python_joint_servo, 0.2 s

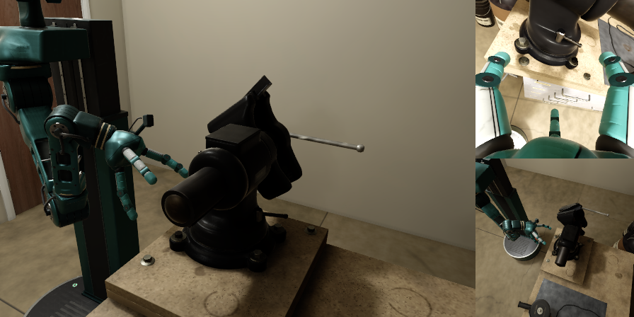R joints -68 37 130 57 -106 107, 153 501 1012, 8 81 -58, 98 -16 -9, 148, tips 0 -85 152, 73 42 152, -73 42 152. Torso joints 507. Camera 681 960 1372, -83 -41 -38, -46 89 3
arm.servo_j([-1.183, 0.652, 2.271, 0.986, -1.850, 1.869])
arm.gripper.move(0.148)
arm.move_thumb(0.000, -0.085, 0.152)
arm.move_index(0.073, 0.042, 0.152)
arm.move_middle(-0.073, 0.042, 0.152)
torso.move(0.507)

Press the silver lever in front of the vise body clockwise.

arm.servo_j([-1.128, 0.743, 2.119, 1.026, -1.849, 1.967])
arm.move_index(0.072, 0.042, 0.152)
arm.move_middle(-0.072, 0.042, 0.152)
